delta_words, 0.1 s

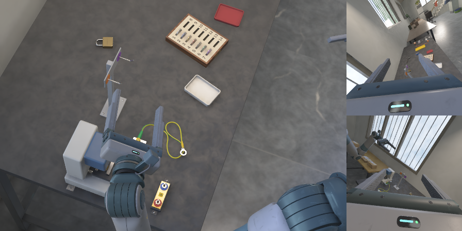R 491 1170 937, -97 7 -21, -23 -32 92, 128. L 4 1183 654, 8 17 98, 90 40 -15, 102. Camera 1671, 6 88 47, 100 -7 0

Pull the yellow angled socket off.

R right 0 tipaway 0 L left 7 down 59 away 18 tipnear 5 ccw 5 tipright 4 close 18
